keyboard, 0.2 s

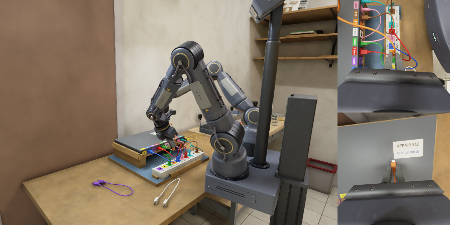R -55 388 1275, -19 97 18, 69 0 72, 12. L 27 382 1023, 37 84 39, 67 5 -74, 8. Base. Camera 543, 0 21 98, 100 -2 0

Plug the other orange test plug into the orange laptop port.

R> d1 x12 L> d5 f33 w11 q3 l4 x8
